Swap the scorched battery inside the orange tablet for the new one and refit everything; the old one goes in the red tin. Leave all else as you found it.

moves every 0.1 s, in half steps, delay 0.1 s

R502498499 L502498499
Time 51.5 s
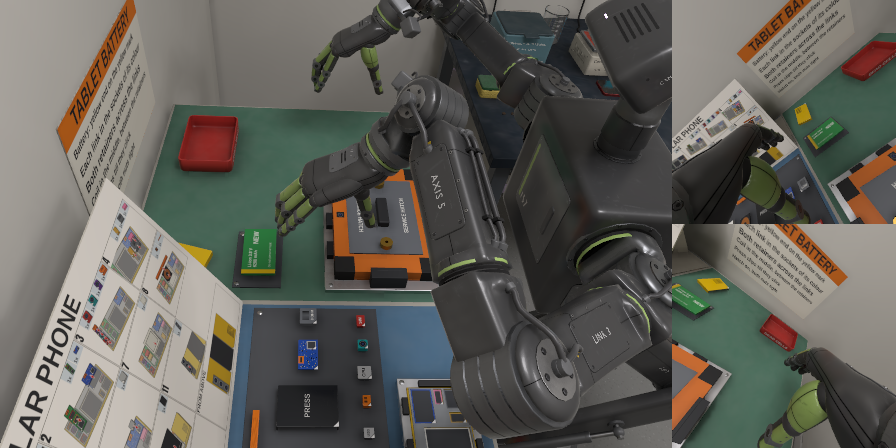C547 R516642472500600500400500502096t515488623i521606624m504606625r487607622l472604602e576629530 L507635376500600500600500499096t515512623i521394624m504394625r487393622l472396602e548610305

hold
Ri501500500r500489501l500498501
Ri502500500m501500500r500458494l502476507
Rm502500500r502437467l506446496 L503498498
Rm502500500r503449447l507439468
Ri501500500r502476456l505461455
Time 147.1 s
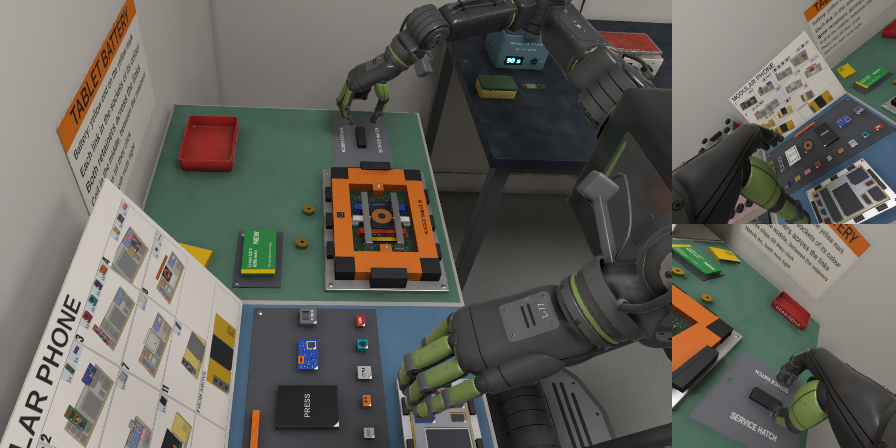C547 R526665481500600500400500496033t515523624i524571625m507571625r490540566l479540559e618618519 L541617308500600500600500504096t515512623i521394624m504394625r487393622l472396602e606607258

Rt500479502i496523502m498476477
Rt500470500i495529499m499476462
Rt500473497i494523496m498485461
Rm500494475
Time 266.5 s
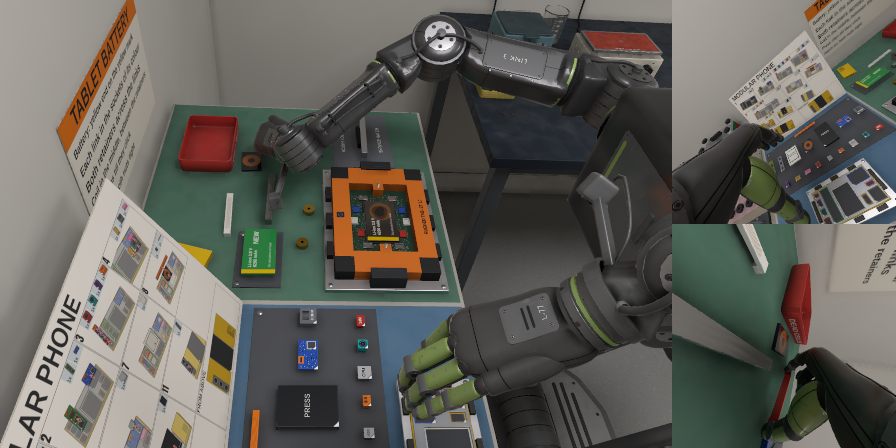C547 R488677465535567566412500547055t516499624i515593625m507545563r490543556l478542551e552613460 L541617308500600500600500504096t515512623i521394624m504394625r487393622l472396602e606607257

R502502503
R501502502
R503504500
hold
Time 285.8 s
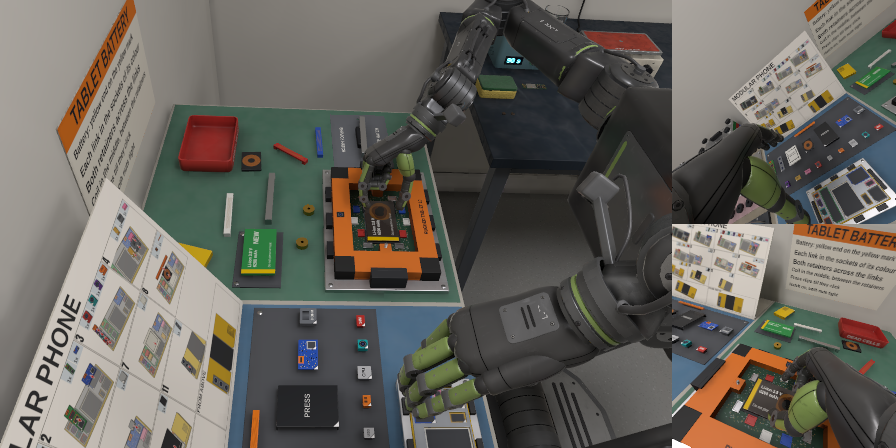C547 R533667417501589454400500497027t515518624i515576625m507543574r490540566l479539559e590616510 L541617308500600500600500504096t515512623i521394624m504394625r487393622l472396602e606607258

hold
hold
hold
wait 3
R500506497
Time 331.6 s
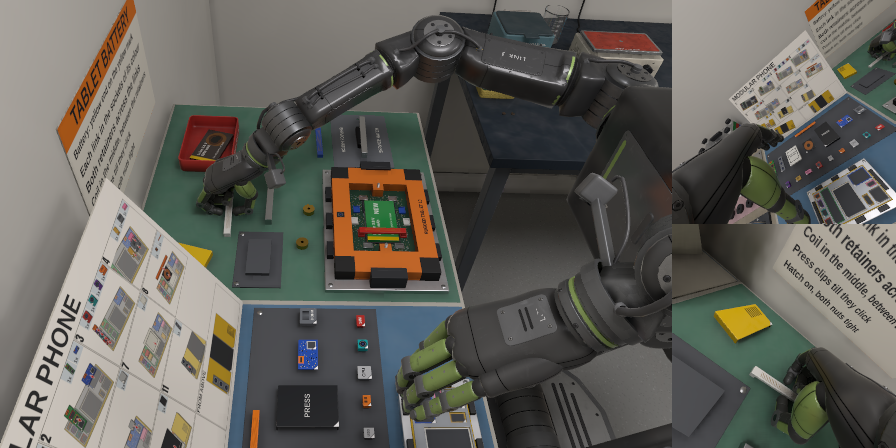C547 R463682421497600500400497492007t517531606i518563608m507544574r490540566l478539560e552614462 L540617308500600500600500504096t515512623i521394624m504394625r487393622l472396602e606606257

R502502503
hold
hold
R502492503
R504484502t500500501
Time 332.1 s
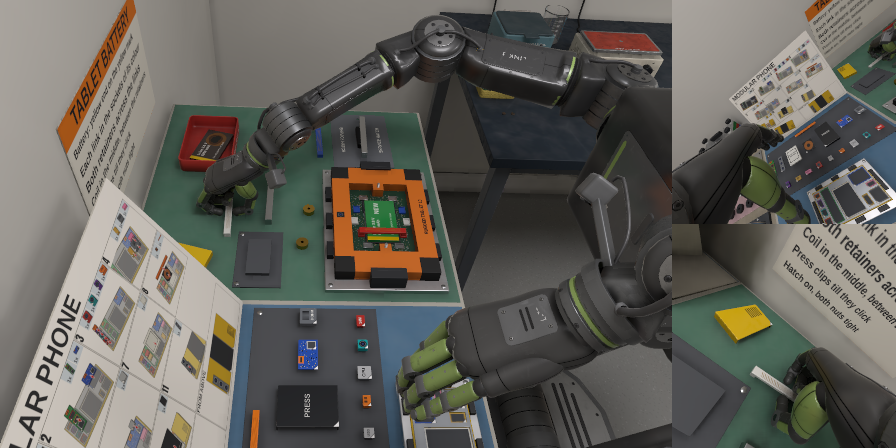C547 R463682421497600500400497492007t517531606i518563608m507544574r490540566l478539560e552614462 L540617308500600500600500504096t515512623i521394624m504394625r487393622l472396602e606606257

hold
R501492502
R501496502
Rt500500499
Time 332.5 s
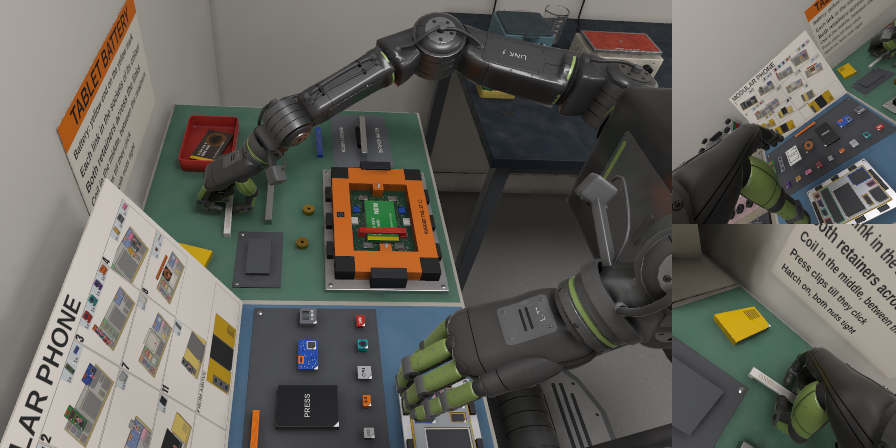C547 R463680421497600500400497492007t517531607i518563608m507544574r490540566l478539560e552613463 L540617308500600500600500504096t515512623i521394624m504394625r487393622l472396602e606606257

Rt500505499i500496500
hold
Rt500504500i500496500
Ri500496500
Rt500501500i500496500
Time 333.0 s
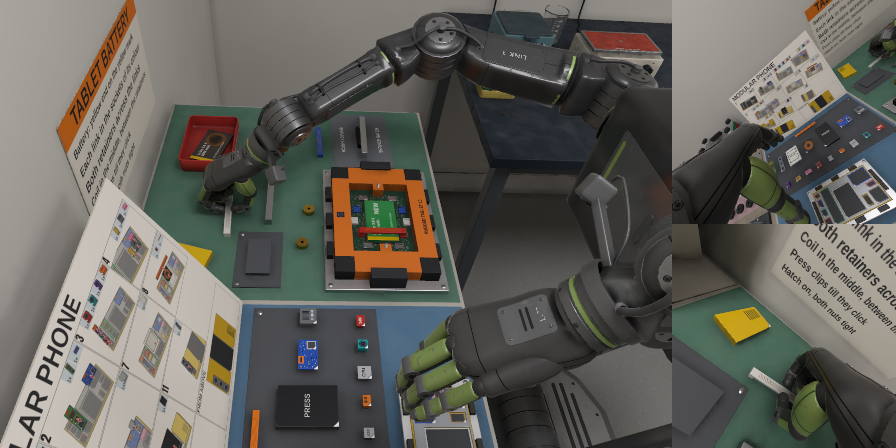C547 R463680421497600500400497492001t517536606i518559608m507544574r490540566l478539560e552613463 L540617308500600500600500504096t515512623i521394624m504394625r487393622l472396602e606606257

Rt500497500i500499500
Rt500500498i500498498m500500499r500500499l501501499
Rt501503497i501496497m500500497r500500497l501501498
Rt501506497i501494497l501501497
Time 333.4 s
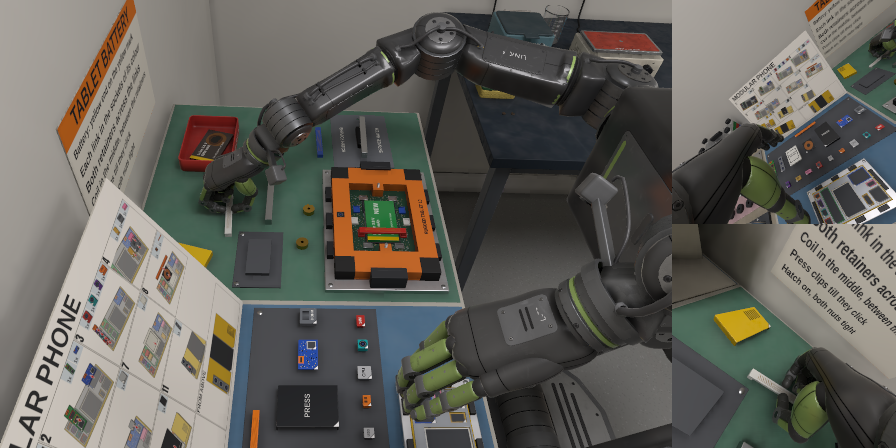C547 R463680421497600500400497492001t517534606i518557607m507544573r490540565l479539559e552613463 L540617308500600500600500504096t515512623i521394624m504394625r487393622l472396602e606606257

Rm500500497r500500497
Rt500505498m500500497r500500497l500500498
Rm500500497l500500498
Rm500500497r500500497l500500498
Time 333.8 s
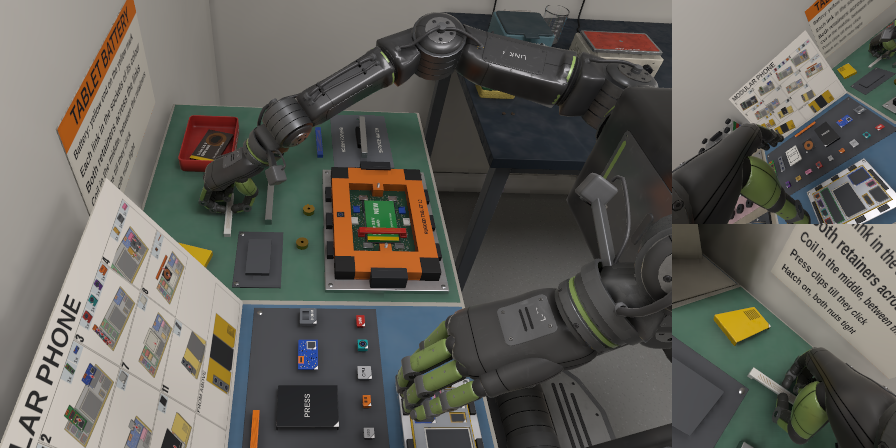C547 R463680421497600500400497492001t518534606i518557608m507544569r490540562l479540556e552613463 L540617308500600500600500504096t515512623i521394624m504394625r487393622l472396602e606606257

hold
Rm500500497r500500497l500501498
hold
Rm500500497r500501498l500501498
Rl501499500
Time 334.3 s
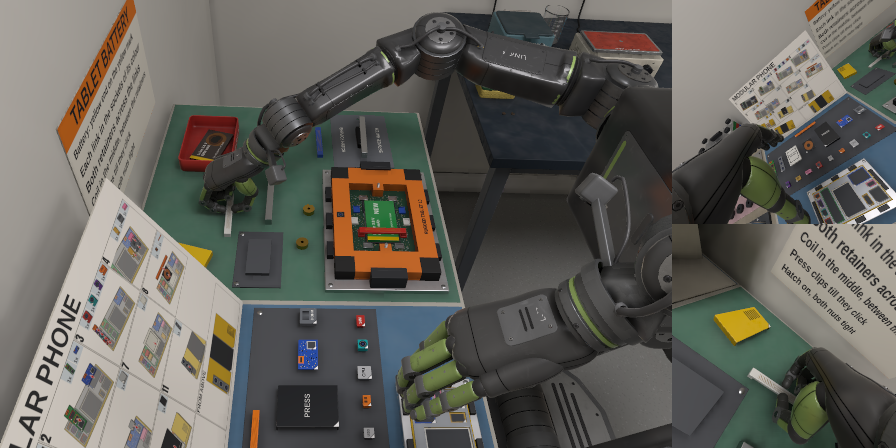C547 R463680421497600500400497492001t518534606i518557608m507544565r491540558l479541553e552613463 L540617308500600500600500504096t515512623i521394624m504394625r487393622l472396602e606606257

hold
hold
hold
Rl501499501
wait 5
R501480502
R503456500
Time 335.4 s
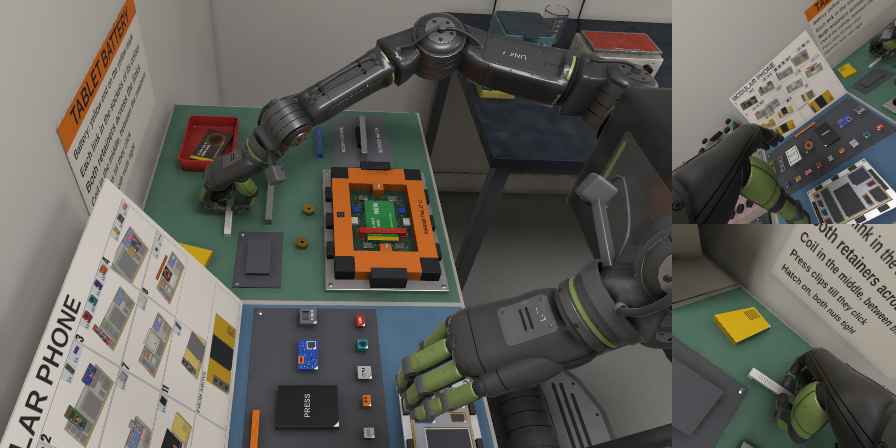C547 R463680421497600500400497492001t518534606i518557608m507544564r491541557l480539554e553613463 L540617308500600500600500504096t515512623i521394624m504394625r487393622l472396602e606606257

R504432502
R511422501500496500500
R540436499500476500500e521462540
R572458498499454498500e534472570
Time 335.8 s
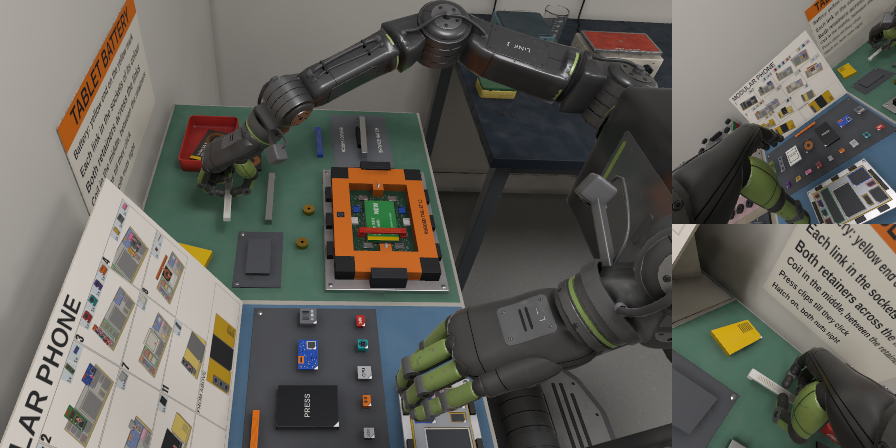C547 R465666421497600500401497489001t518534606i518557608m507544564r491541557l480539554e555605468 L540617308500600500600500504096t515512623i521394624m504394625r487393622l472396602e606606257

R592478497499442498500e538494582
R600492496499438498500e541506579
R602500494499436498500
R601498493498436497500
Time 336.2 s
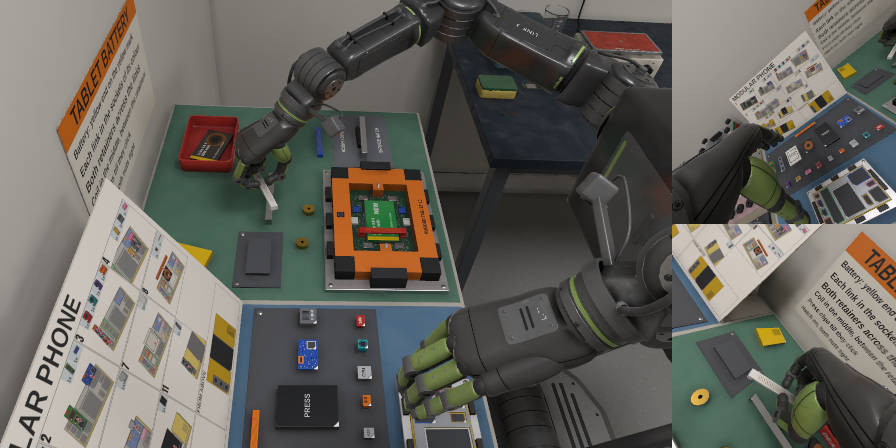C547 R485662420498600499415498448001t518534606i518557608m507544564r491541557l480539554e564605485 L540617308500600500600500504096t515512623i521394624m504394625r487393622l472396602e606606257

R601500493499436496500
R601500493499436498500
R602500492499436498500e526520533
R601500493499438496500e524514527
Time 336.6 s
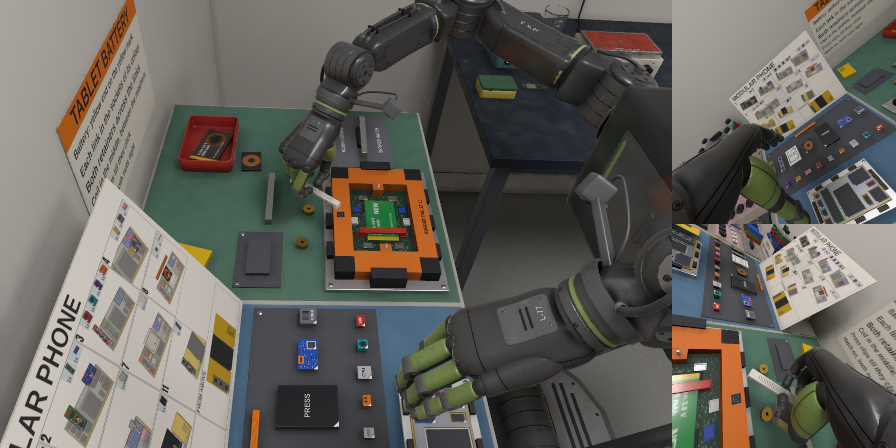C547 R506662418500600498448498414001t518534606i518557608m507544564r491541557l480539554e571610495 L540617308500600500600500504096t515512623i521394624m504394625r487393622l472396602e606606257

R601500493499436496500e519516521
R596506494499438498500e511522514
R575528495499452498500e507522509
R549548498500470497500
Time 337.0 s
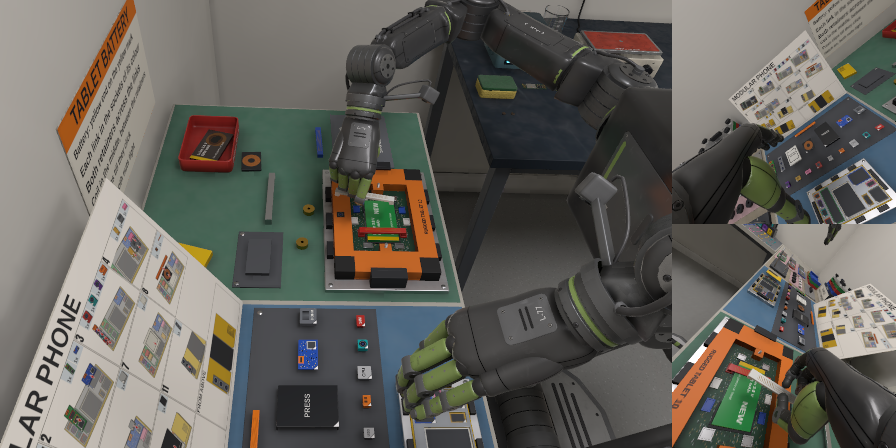C547 R527663417501600498491498400001t518534606i518557608m507544564r491541557l480539554e575614499 L540617308500600500600500504096t515512623i521394624m504394625r487393622l472396602e606606257

R526552498500484497500
R509538498
R503520500
hold
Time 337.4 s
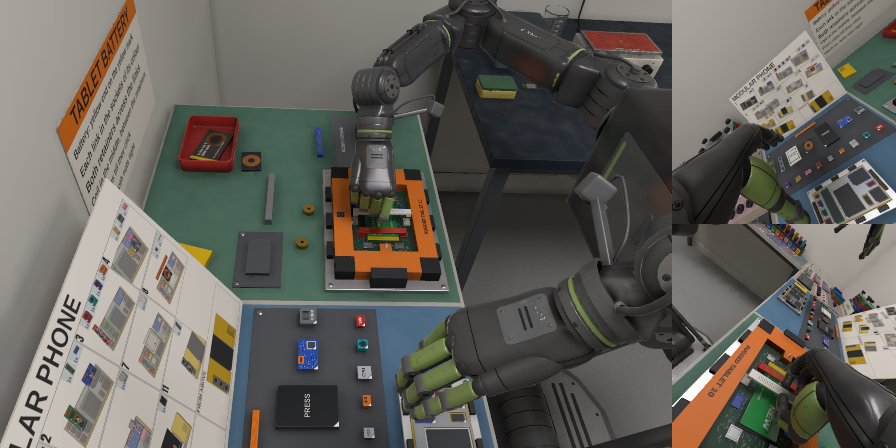C547 R532673416503600498502498400001t518534606i518557608m507544564r491541557l480539554e574618498 L540617308500600500600500504096t515512623i521394624m504394625r487393622l472396602e606607257

hold
hold
R501500502
hold
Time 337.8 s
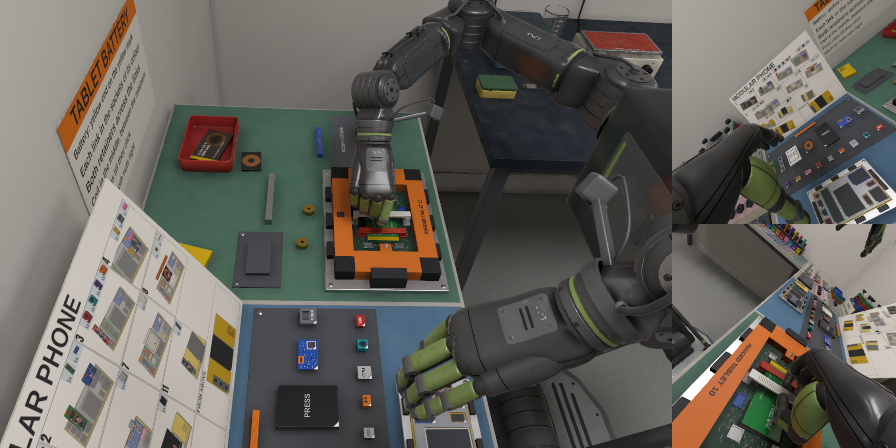C547 R532673416503600498502498400001t518534606i518557608m507544564r491541557l480539554e574618498 L540617308500600500600500504096t515512623i521394624m504394625r487393622l472396602e606607257

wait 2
R503500500
R503504500
R501506502
R501506502
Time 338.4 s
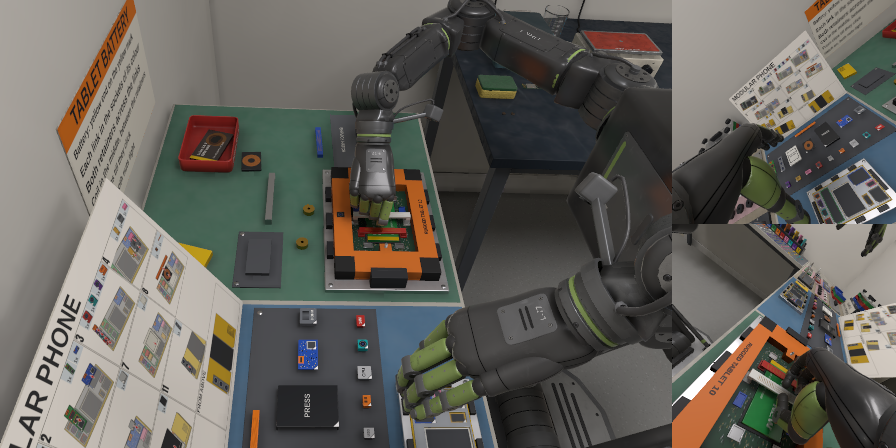C547 R532674416503600498502498400001t518534606i518557608m507544564r491541557l480539554e574618499 L540617308500600500600500504096t515512623i521394624m504394625r487393622l472396602e606607257

R501506502
R503506500
R503504500
R501502502
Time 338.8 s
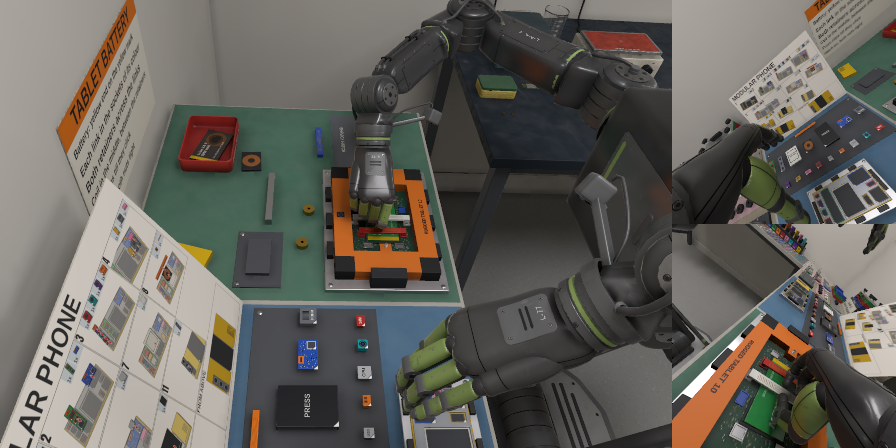C547 R532676416503600498502498400001t518534606i518557608m507544564r491541557l480539554e574619498 L540617308500600500600500504096t515512623i521394624m504394625r487393622l472396602e606607257

R501502502
hold
hold
hold
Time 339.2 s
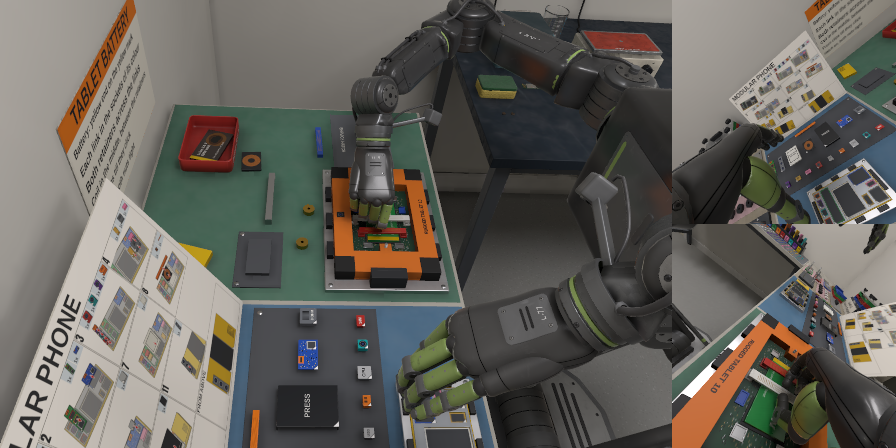C547 R532676416503600498502498400001t518534606i518557608m507544564r491541557l480539554e574619498 L540617308500600500600500504096t515512623i521394624m504394625r487393622l472396602e606607257

hold
Rt500503499i500497499
Rt500500501i500499500
Rt500498500i500502500
Rt500496500i499504500
hold
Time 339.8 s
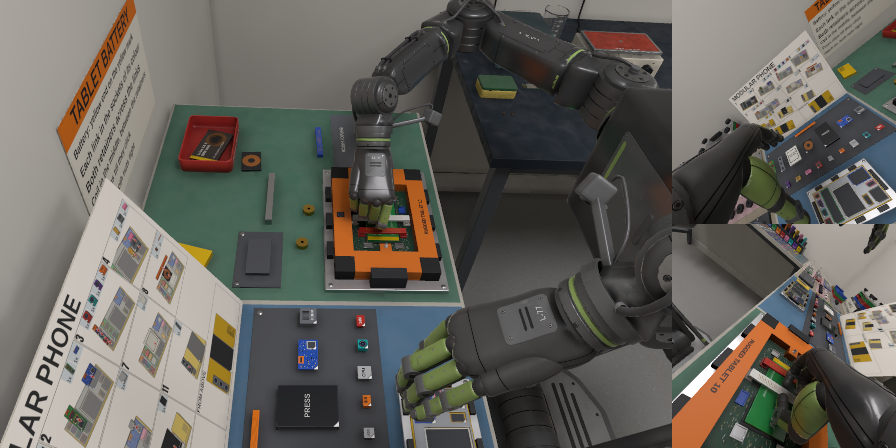C547 R532676416503600498502498400003t518533606i518558608m507544564r491541557l480539554e574619498 L540617308500600500600500504096t515512623i521394624m504394625r487393622l472396602e606607257

Rt500499500
Ri500502500
Ri500502500
R502496499
hold
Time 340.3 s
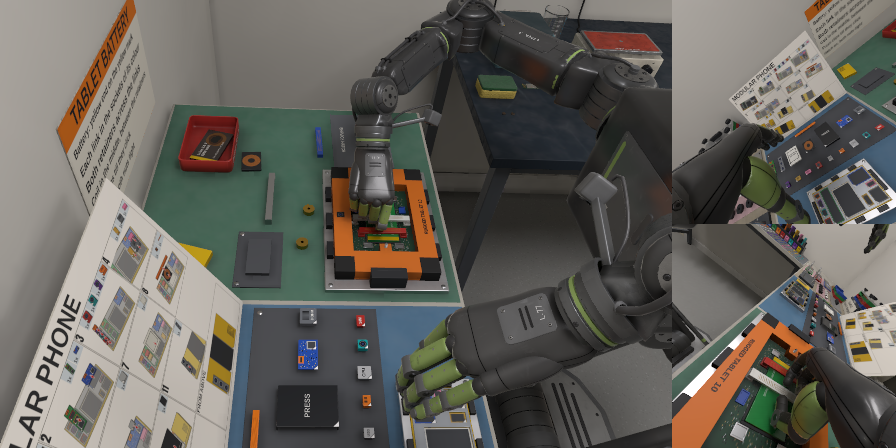C547 R532676416503600498502498400006t518531606i518561607m507544564r491541557l480539554e574619498 L540617308500600500600500504096t515512623i521394624m504394625r487393622l472396602e606607257

R501494502i499502501m500500501r500500501l500500501
R501492502m500499505r500498503l500500503
R501490502i500501500m500499507r500499506
R503490500m500500506
